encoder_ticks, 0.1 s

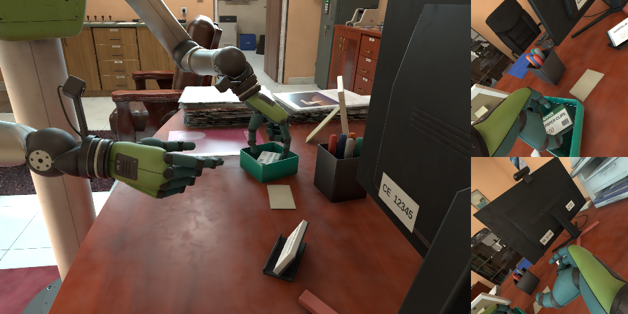R joints 36 29 -61 78 41 4 89, 631 -8 154, 18 97 -18, 98 -19 0, 42, tips 15 7 124, 15 86 125, 6 44 74, -10 40 66, -22 39 60. L joints 22 28 -30 93 7 -74 52, 581 265 54, 0 -1 -100, -93 -37 0, 39, tips 15 -10 124, 15 -83 126, 6 -44 74, -10 -41 64, -22 -39 59. Camera 992 -352 380, -58 69 -42, 77 64 0
2457,2379,1354,2937,2515,2089,3058,42,15,7,124,15,86,125,6,44,74,-10,40,66,-22,39,60,2294,2372,1710,3102,2127,1210,2635,39,15,-10,124,15,-83,126,6,-44,74,-10,-41,64,-22,-39,59

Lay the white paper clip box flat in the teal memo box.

2457,2380,1354,2937,2514,2089,3057,43,15,7,124,15,86,125,6,44,74,-10,40,65,-21,39,60,2312,2394,1714,3175,2155,1133,2635,39,15,-9,124,15,-83,126,6,-44,73,-10,-40,65,-21,-39,59
